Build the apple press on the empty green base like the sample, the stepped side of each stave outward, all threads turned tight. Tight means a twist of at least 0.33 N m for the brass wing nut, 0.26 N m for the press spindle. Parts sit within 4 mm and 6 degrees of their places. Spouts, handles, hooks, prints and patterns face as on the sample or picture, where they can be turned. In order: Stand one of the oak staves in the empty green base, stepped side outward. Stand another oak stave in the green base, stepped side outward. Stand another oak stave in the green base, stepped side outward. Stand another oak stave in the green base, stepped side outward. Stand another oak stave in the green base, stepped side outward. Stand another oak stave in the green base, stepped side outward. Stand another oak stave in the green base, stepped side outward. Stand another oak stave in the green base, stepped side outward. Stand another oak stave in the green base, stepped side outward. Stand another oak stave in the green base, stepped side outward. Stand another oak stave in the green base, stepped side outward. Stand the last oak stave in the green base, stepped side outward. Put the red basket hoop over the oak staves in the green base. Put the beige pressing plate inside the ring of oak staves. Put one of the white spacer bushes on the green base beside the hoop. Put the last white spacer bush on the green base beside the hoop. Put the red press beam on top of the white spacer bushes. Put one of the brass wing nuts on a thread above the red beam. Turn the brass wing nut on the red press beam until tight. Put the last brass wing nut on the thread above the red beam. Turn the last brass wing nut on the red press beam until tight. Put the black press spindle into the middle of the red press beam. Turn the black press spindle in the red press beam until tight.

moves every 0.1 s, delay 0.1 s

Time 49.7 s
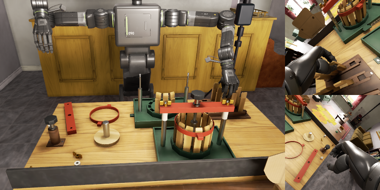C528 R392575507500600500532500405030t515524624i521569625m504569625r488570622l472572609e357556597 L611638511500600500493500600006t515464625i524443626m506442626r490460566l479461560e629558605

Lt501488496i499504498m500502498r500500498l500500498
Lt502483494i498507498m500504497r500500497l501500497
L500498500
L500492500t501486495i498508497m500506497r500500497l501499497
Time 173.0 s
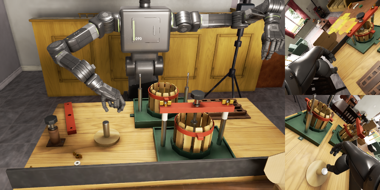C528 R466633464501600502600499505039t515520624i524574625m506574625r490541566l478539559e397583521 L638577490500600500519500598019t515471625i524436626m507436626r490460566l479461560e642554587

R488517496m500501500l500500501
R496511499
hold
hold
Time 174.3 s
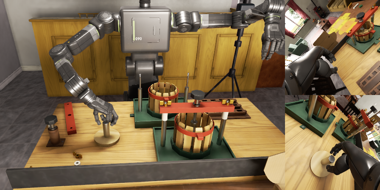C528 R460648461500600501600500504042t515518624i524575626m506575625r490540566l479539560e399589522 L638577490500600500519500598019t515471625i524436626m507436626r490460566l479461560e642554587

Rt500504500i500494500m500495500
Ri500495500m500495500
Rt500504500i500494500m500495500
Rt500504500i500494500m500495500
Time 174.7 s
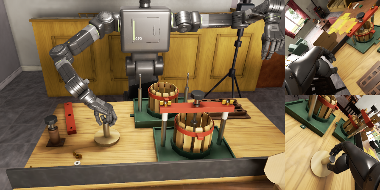C528 R460648461500600500600500504029t515524624i524567626m506568625r490540566l479539560e399589522 L638577491500600500519500598019t515471625i524436626m507436626r490460566l479461560e642554587

Rt500504500i500499500m500499500
Rt500502499i500497499m500498499
Rt501510498i499494498m500495498r500500498l500500498
Rt501517495i499490497m500491496r500500497l500500497
Rt501519495i498489497m500490496r500500497l501500497
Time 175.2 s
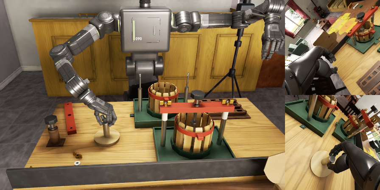C528 R460648461500600500600500504024t515526624i524565626m506566626r490540566l479539559e399589522 L638577491500600500519500598019t515471625i524436626m507436626r490460566l479461560e642554587

R499496501t501519494i498488496m500489496r500500497l501501497
R499490501r500500497
R503481501t502519494i498489497r500500497l500500498
R508471502m499490496r500500497l500500498e496487497
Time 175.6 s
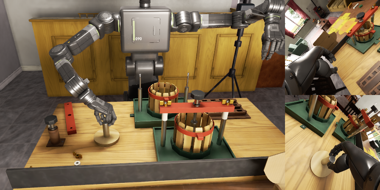C528 R459647461499600501600501504022t515527624i524564625m507565625r490540562l479540556e398588523 L638577490500600500519500598019t515471625i524436626m507436626r490460566l479461560e642554587

R517462505e497485495
R527456509r500501497l500501498e500485492
R535453511e505486489
R539451512500499500500e510486486
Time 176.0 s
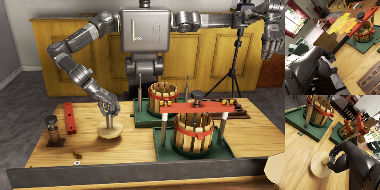C528 R466634462500600500600500504022t515527624i524564626m506565625r490540559l479540553e398583521 L638577490500600500519500598019t515471625i524436626m507436626r490460566l479461560e642554587

R540450512r500501498l500501499e513484484
R540451512e515482483
R539451513e518482482
R540450514r499502499l500501499e521481481
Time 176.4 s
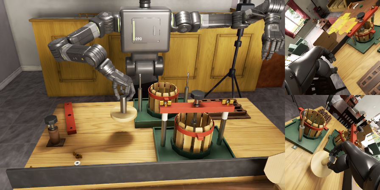C528 R483615467499600500600501505022t515527624i524564626m506565625r490541556l478541552e403577514 L638577490500600500519500598019t515471625i524436626m507436626r490460566l479461560e642554587

R540454518500499499500e522481482
R542459525e522481484
R543469534
R541481542
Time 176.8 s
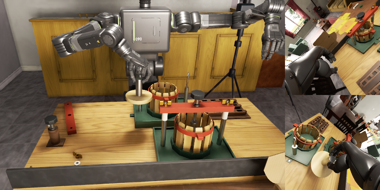C528 R500597474500600500600500506022t515527624i524564626m506565625r490543556l478542551e412569507 L638577490500600500519500598019t515471625i524436626m507436626r490460566l479461560e642554587

R537493548
R534501552500499500500
R531507551
R529509550
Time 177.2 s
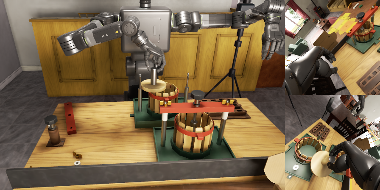C528 R517593493499600500600501506022t515527624i524564626m506565625r490543556l478542551e420567503 L638577490500600500519500598019t515471625i524436626m507436626r490460566l479461560e642554587

R524508544
R519506536e518500494
R512507524e513500496
R506509513
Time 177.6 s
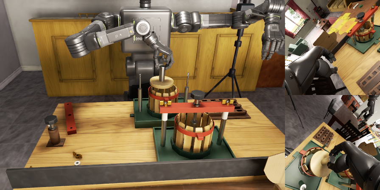C528 R527598511499600500600501507022t515527624i524564626m506565625r490543556l478542551e428569500 L638577490500600500519500598019t515471625i524436626m507436626r490460566l479461560e642554587

R501508506
hold
hold
R499497501
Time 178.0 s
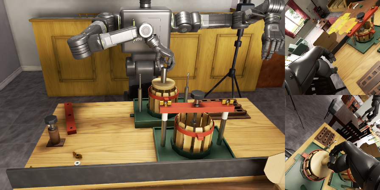C528 R529602515499600500600501507022t515527624i524564626m506565625r490543556l478542551e430570500 L638577490500600500519500598019t515471625i524436626m507436626r490460566l479461560e642554587

hold
R500498501
R501499501500500499500
R502501501500500498500
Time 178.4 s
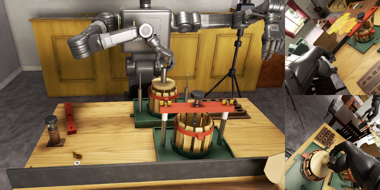C528 R529602515499600500600501507022t515527624i524564626m506565625r490543556l478542551e430570500 L638577490500600500519500598019t515471625i524436626m507436626r490460566l479461560e642554587

R501504501
R500506501499500499500
R499506501
R499503501
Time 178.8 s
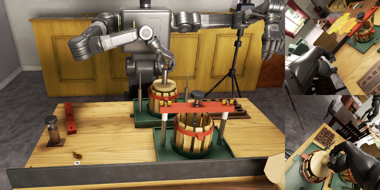C528 R530604515501600500600499507022t515527624i524564626m506565625r490543556l478542551e430572500 L638577490500600500519500598019t515471625i524436626m507436626r490460566l479461560e642554587

R499502501
R499502501
R499501501
hold
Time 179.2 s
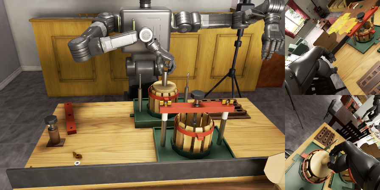C528 R530607515501600500600499507022t515527624i524564626m506565625r490543556l478542551e430574501 L638577490500600500519500598019t515471625i524436626m507436626r490460566l479461560e642554587

hold
R496501500
R495504500
R495508500501500500500
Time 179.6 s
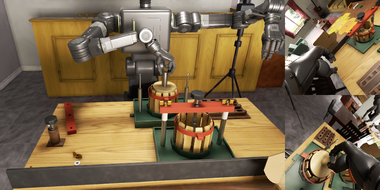C528 R530607515501600500600499507022t515527624i524564626m506565625r490543556l478542551e429574501 L638577490500600500519500598019t515471625i524436626m507436626r490460566l479461560e642554587

R496510501t500519494
R498515501
R499520501
R500527501
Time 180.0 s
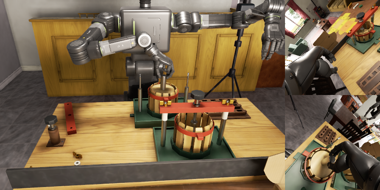C528 R529613515501600501600499507022t515527624i524564626m506565625r490543556l478542551e428578502 L638577490500600500519500598019t515471625i524436626m507436626r490460566l479461560e642554587

R500531501
R500531502
R500529501
R499522501
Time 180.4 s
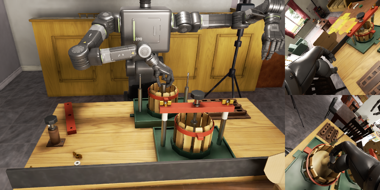C528 R529626515501600501600499507022t514527624i523564626m506565625r490543556l478542551e427585505 L638577490500600500519500598019t515471625i524436626m507436626r490460566l479461560e642554587

R499514501
R499505501
hold
hold
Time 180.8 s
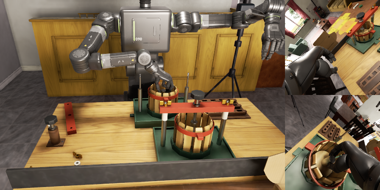C528 R530633515501600501600498507022t514527624i523563626m506565625r490543556l478542551e427589507 L638577490500600500519500598019t515471625i524436626m507436626r490460566l479461560e642554587

R499500501t502514496i499492497m500492497
Rt501505499i500497499m500497499
Rt500499500i500501500m500501500
Rt500499500i500502500m500502500
Rt500499500i500502500m500502500
Rt500498500i500502500m500502500
Rt500495500i500507500m500505500r500499501l500499501
Rt501494500i500507500m500506500r500499502l501498504
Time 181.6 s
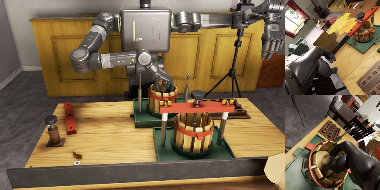C528 R530634515501600501600499507027t514525624i524566626m506567626r490543556l478542551e427589507 L638577491500600500519500598019t515471625i524436626m507436626r490460566l479461560e642554587

Rt501497500r500498506l500499503
Rr500499504l501498505
R499498500r500499507l500500503
R498490500l500500503
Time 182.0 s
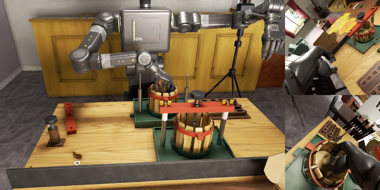C528 R530634515501600501600499507038t515520624i524573626m506573626r490541560l478540555e427590507 L638577491500600500519500598019t515471625i524436626m507436626r490460566l479461560e642554587

R497480499r500499503l500500502
R489473495r500500502
R479473489500501500500t500502500i500498500m500498500r500500501l501499502e482479499
R463477480500502500500t500504499i500497499m500497499
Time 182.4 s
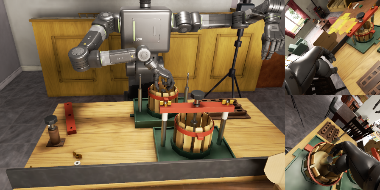C528 R528627514501600501600499507038t515520624i524573626m506573626r490540565l478540558e426586506 L638577491500600500519500598019t515471625i524436626m507436626r490460566l479461560e642554587

R451483474500502500500t500502500i500498500m500498500
R445487470500502500500t500505499i499497499m500497499
R443487469500503500500t501511498i499494499m500495498r500500497l500500498
R444487469500503501500t500499501i500501500m500501500r501500500l501500500
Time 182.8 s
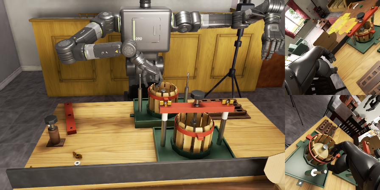C528 R510619504502600500600498504032t515524624i524570625m506571625r490540566l479539559e408579511 L638577490500600500519500598019t515471625i524436626m507436626r490460566l479461560e642554587

R444487469500503501500m500502501r500500501l500500501
R443487469500503501500
R442488470500503500500
R441492472500503500500t500499500e475488524
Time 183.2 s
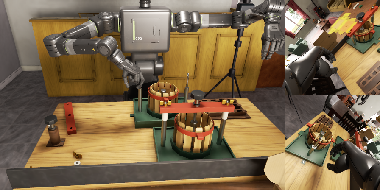C528 R487614491501600500600499499032t515524625i524571625m506571625r490540566l478539560e393574521 L638577491500600500519500598019t515471625i524436626m507436626r490460566l479461560e642554587

R439497475500503501500
R437503479500503501500
R437509484500503500500
R437516490500503500500
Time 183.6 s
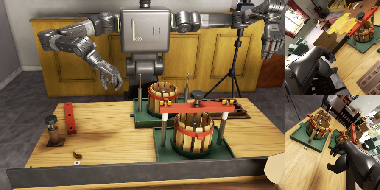C528 R462613480501600500600499495033t515523625i524571625m506571625r490540566l478539560e383570532 L638577491500600500519500598019t515471625i524436626m507436626r490460566l479461560e642554587

R438520494500503501500
R439524497500502501500
R439525497500502501500e490497520
R440525497500503501500e492496517
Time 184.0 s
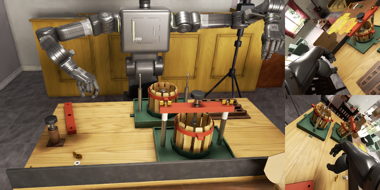C528 R436621477501600500600499491033t515523625i524571625m506571625r490540566l478539560e376570543 L638577491500600500519500598019t515471625i524436626m507436626r490460566l479461560e642554587

R439525497500503501500e494497514
R440526498500503500500
R440526498
R443527498500502501500
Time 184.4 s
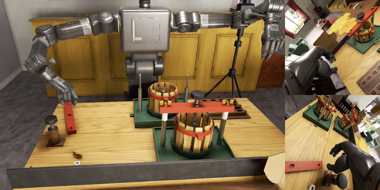C528 R411631475501600500599499487033t515523625i524571625m506571625r490540566l478539560e374569549 L638577491500600500519500598019t515471625i524436626m507436626r490460566l479461560e642554587

R450528498500502501500
R465531499500502501500
R479532499
R492529499
